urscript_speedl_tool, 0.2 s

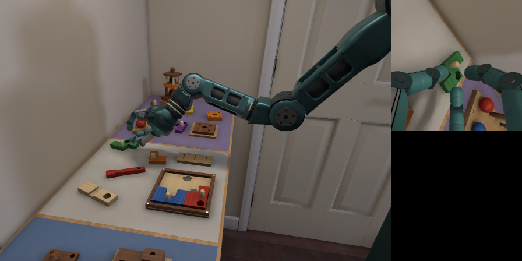R -177 399 749, -78 56 28, 2 -42 91, 26, tips 0 -21 152, 18 10 152, -18 11 153. Base. Camera 477, 2 45 89, 100 -4 0

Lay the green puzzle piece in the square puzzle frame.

speedl(in_tool([-0.005, 0.044, 0.043, -0.08, -0.05, 0.09]), a=5)
rq_move(211)
set_thumb([0.000, 0.000, 0.000])
set_index([0.000, 0.000, 0.000])
set_middle([0.000, 0.000, 0.000])
set_base([0.000, 0.000, 0.00])
